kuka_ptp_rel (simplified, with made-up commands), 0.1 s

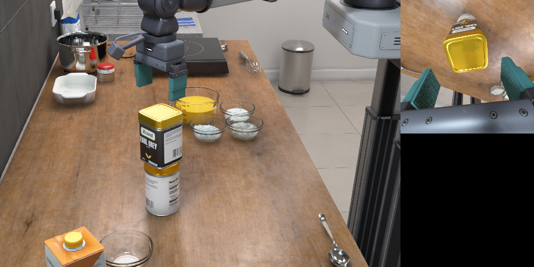R joints -35 165 165 0 -90 -4, 646 422 304, 0 0 -100, 64 -77 0, 94. Torso joints 917. Camera 665 1523 738, -9 -89 -44, -100 9 2

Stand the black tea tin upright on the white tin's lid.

END
